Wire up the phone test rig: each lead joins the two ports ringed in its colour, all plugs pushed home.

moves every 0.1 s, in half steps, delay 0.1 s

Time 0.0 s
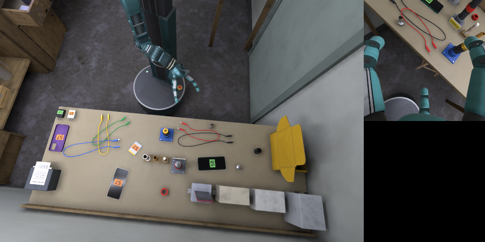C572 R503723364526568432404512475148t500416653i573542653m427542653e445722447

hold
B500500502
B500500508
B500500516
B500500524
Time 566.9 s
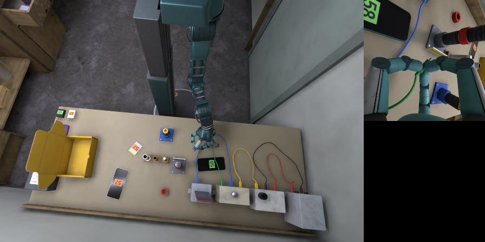C572 R520748291460570441408465520008t500488636i509505636m488507636e523731388

R539498461496462502500t500506496m507493493
R536502455494462502500m507493493
R534508443494464502500m507493493
R532516431494466502500m507493493
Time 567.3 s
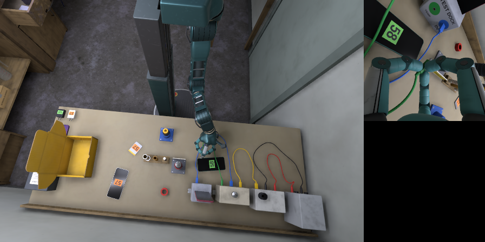C572 R529749282477567430407463495008t500488636i509505636m488507636e523730383

R523526417492468502500m507493493
R513534410492472500500i498499499m508492492
R501534418496484500500t500507495i497498499m509491492
R496526434498494500500i497498498m509491491
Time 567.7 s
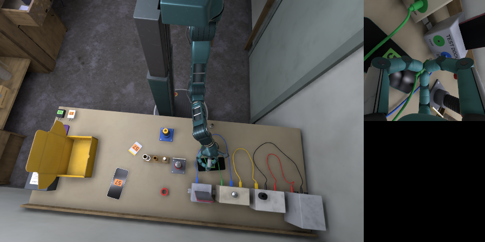C572 R534754263493563423411461477008t500488636i509505636m488507636e522726370

R494516456i497498499m509491491
R497510476i498499500m509491491
R500504490t500506495i500500501m507492492
Rt500505496i501500501m506493494
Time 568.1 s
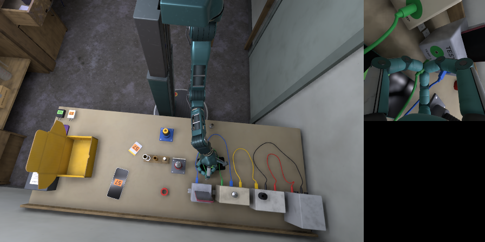C572 R533758255493563423411461476007t500488636i508504635m488507636e522722361

Rm506493494
Rm507493494
Rm507493493
Rm507493493
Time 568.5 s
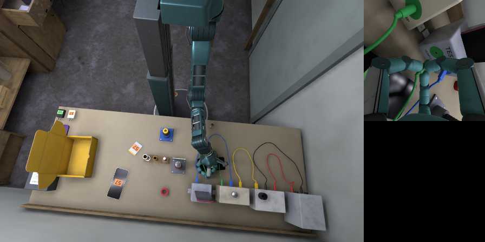C572 R534758255493563423411461476008t500488636i509505636m488507636e522722361

Rm507493493
Rm507493493
R500500498500500502500m507493493
R500500496498500506500m507493493
R502498492494500508500m507493493
R502498488492498512500m507493493
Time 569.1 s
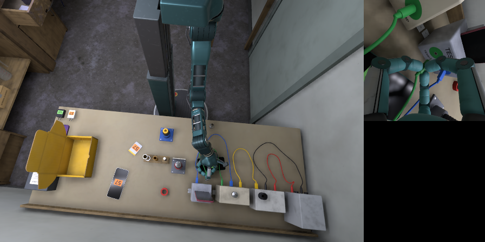C572 R533758254492562422412458477008t500488636i509505636m488507636e522722361

R502498486494498512500m507493493
R500496486496500508500m507493493
R500496490m507493493
Rm507493493
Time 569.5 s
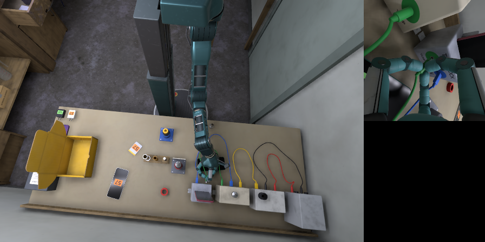C572 R534757251488558420415451478008t500488636i509505636m488507636e523721359

R500500498m507493493
Rm507493493
Rm507493493
Rm507493493
Rm507493493
Rm507493493
R500500502500500502500m507493493
R500500500500500506500m507493493
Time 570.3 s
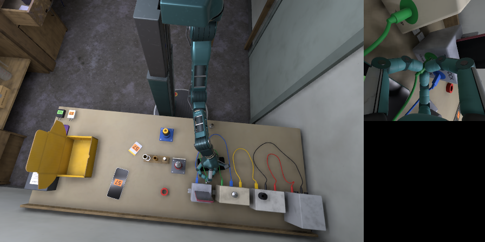C572 R534757251488558420415452478008t500488636i509505636m488507636e523721359

R500500500502500512500m507493493
R500500500505500516500m507493493
R502500500505500516500m507493494
R502500500503500516500m507493494
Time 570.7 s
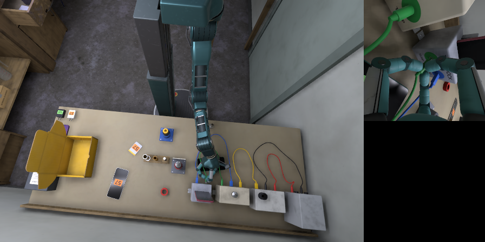C572 R533757251484558420419446477008t500488636i509505636m488507636e524721358

R500498500502500512500m507493493
R500498500502500508500m507493493
Rm507493493
Rm507493493
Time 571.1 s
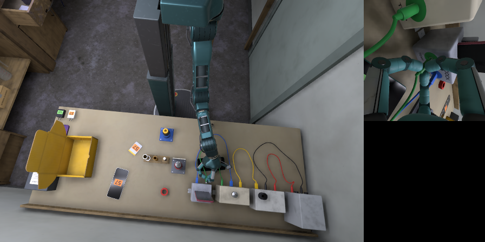C572 R533757251478558421425439476008t500488636i509505636m488507636e526720357

Rm507493493
Rm507493493
Rt500506496m507493493
R500500502m507492493
R500500502500502500500m507492493
R500502500m507492493
R498502498m507492493
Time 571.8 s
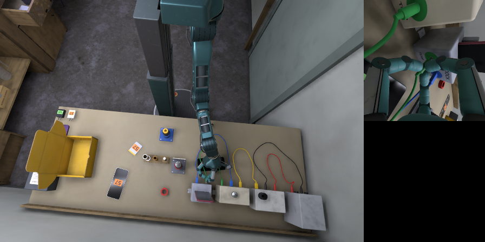C572 R533757251478558422425439476008t500488636i509505636m488507636e526720357

R496502496m507492493
Rm507492493
R498500496m507492493
Rm507492493
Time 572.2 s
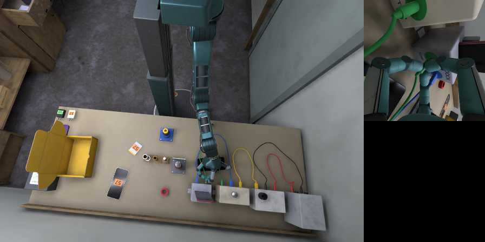C572 R533758250478558422425439476008t500488636i509505636m488507636e526720357

R500498496m507492493
R500496496m507492493
Rm508492493
R502494496t500507495i497498499m509491492
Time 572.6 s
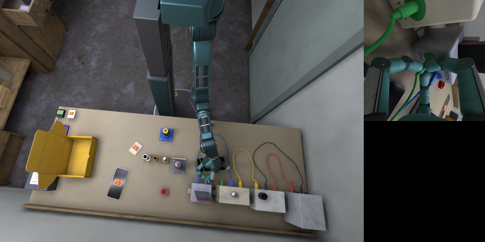C572 R533757250477558422425439476008t500488636i509505636m488507636e526719356

Ri496498498m510491491
Rt500508495m510491491
Rm509491491
Ri498499499m509491491
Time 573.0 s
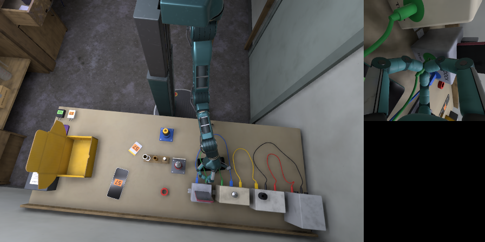C572 R533757250477558422425439476007t500488636i508504635m488507636e526719356

Rm509490491
Ri499499500m509490491
Rt499509493i497498499m511489489
R500496496t499512491i493496496m515487485
Rt499513490i492496495m516487484
R500496494t499513490i493496496m516486484
R500498492t499512490i495497498m515487485
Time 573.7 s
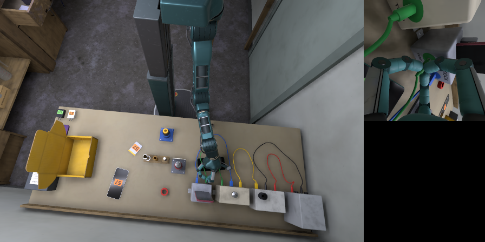C572 R533757250477558422425439476006t500488636i506504634m488507636e526719356

R498498492t499512490i496498499m515487484
R498498490t499512490i497498500m514487485
Ri497499501m514487485
Rt499512490i498499501m515486484
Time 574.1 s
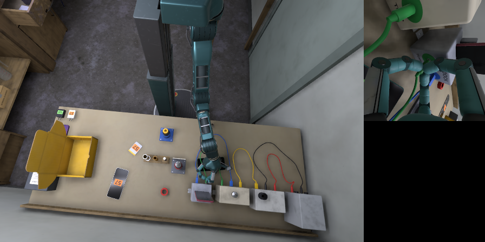C572 R533757249478558422425439476006t500488636i506503633m488507636e526719355

Rt499513490m515486484
Rt499512490i498499502m514486485
Rt499512490m514486484
Rt499512490i499499502m515486484
Rt499512490m515486484
R500498492t499512490m514486484
R498498490t499512490i500500503m514486484
R498498488t499512490m514486484
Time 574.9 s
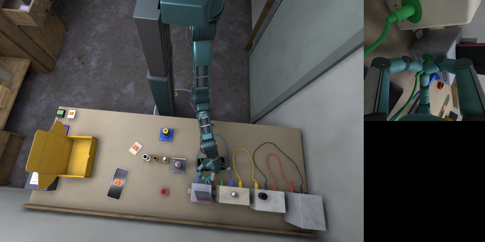C572 R533757249477558422425439476006t500488636i506504633m488507636e526719355

Rt499512490m515485483
Rt499512490m515485483
Rt499512490m514485484
Rt499512490m514485484
Rt499512489m514485483
Rt499512489m515485483
R498498486t499513489m515485483
R497498484t499513489i499500503m515485483
Rt499513489m515485483
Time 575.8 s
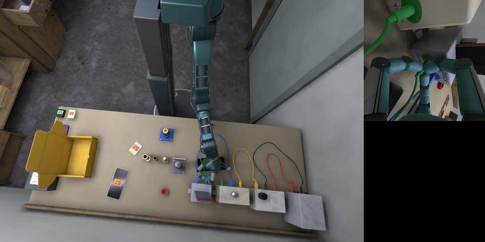C572 R533757249478559422425439476006t500488636i506504633m487507635e526718355

Rt499513489m515485483
Rt499513489m515485483
Rt499513489m515485483
Rt499513489m515485483
Rt499513489m515485483
R498498486t499513489m515485483
R500500492t499513489m515485483
R500500498500500500500t499511491i499500502m514489486
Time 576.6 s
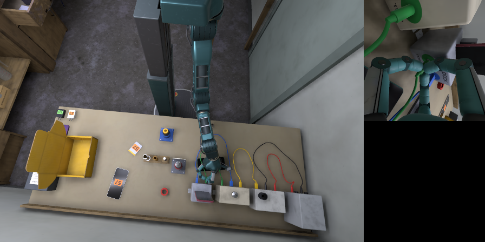C572 R533757249478559422425439476006t500488636i506504633m487507635e526718354

R500500502t500504497i499500501m505495496
Rt500499500i500500499m499500500
Ri501501500
R500500502t500498500i502501500m498501500
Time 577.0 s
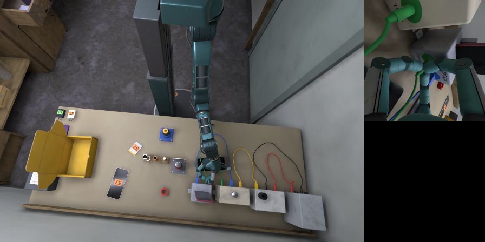C572 R533757249477559422425439476006t500488636i506504634m487507636e526719355

R500500502496500498500t500497500i503502501m498501500
R500502502492500496500t500495500i506503501m496503500
R500504502486500494500i507504501
R498504502480498491500i506504502m498501500
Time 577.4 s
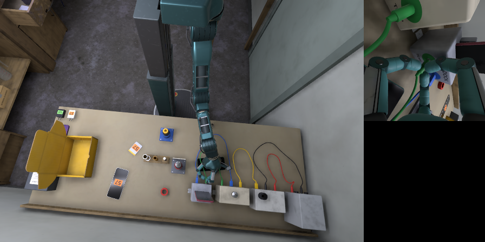C572 R533757249478557420424439478013t500484636i509505634m485509636e526720357

R498504502474498487500t500499500m501500500
R498506502469498485500
R498508502467498485500i501501501
R498508502468498487500m500500501
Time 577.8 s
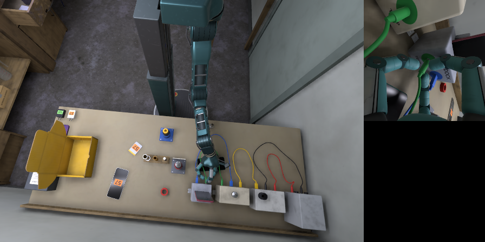C572 R533757249484543411419443488020t500481636i515509636m484509636e524724364

R498506502472498489500
R498506500478498491500
R498504500484498493500
R498502500490498494500
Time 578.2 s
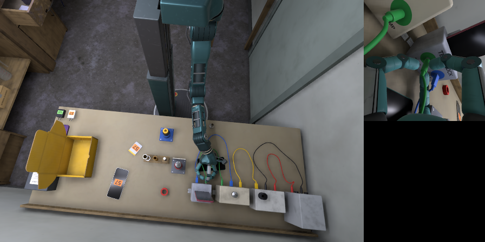C572 R533758249488526404414449498021t500481636i516509636m484509636e523726370

R500502500494500496500
hold
hold
Rt500502500i498499500m502499500
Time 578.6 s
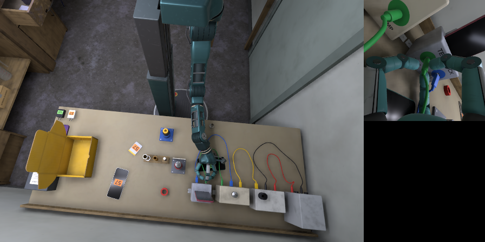C572 R532758249488521403413451500021t500481636i516509636m484509637e522726371

Rt500505500i496498500m504497500
Ri496498500
Rt500504500i496498500m505497500
Rt500504500i499500500m505497500
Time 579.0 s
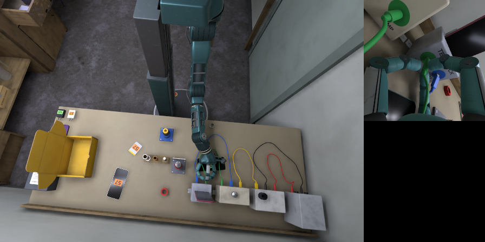C572 R532758249488521403413451500014t500485636i513508637m487508637e522726371

Rt500504500m505497500
Rt500502498i496498497m504498497
Rt500508494i487493491m511493490
Rt500512491i481489486m517490485
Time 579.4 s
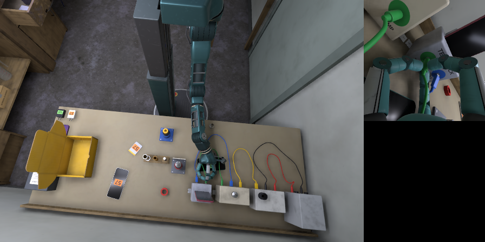C572 R532758249488521403413451500009t500488637i513507637m490506637e522726371

Rt500513491i480489484m518490484
Rt500514489i478488481m519489482
Rt500515488i477486478m521488480
R500506500t500516487i476486477m522487478
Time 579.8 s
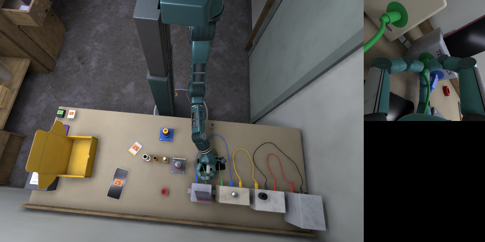C572 R532757249488520403413451500006t500490635i512507637m491505636e522726370

hold
R500506498
hold
R500506496
R500506494
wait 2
R502508490
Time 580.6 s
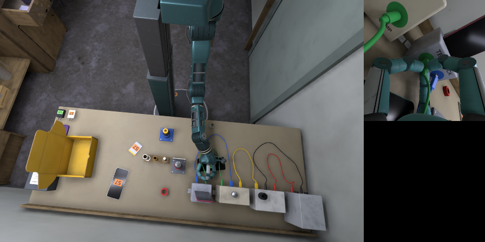C572 R532757249488520403413451500006t500490635i512507637m491505636e522726370

R502510486
R501510480
R501510474
R499510470
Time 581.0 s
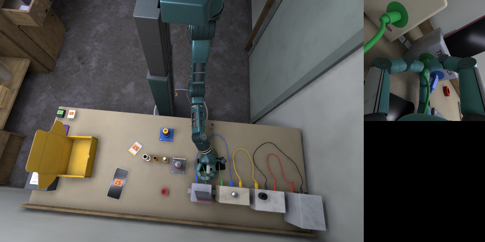C572 R532757249488520403413451501006t500490635i512507636m491505636e523726369

R499512474
R499510474
hold
hold
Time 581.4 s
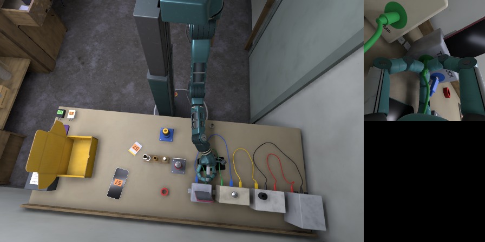C572 R532758247488519403413451501007t500490635i512507636m491505635e522725367

R500506486502500500500t500514490i477487481m520488482
R500500498500500500500t500513491i478487483m519489484
R500500500i479488483m518489484
R502500500t500512491i480488483m518490484
